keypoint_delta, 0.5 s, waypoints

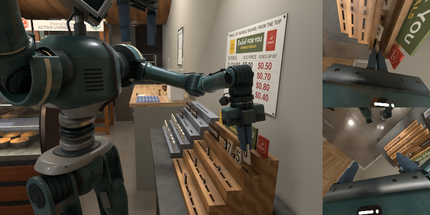R -52 -55 532, 0 100 0, 42 0 91, 110. L 251 247 581, 14 99 -9, 99 -13 9, 5. Base. Camera 1288, 0 22 98, 100 0 0

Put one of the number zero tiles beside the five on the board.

R500500500500500499500500499 L500508500496500499505498500 B500500500
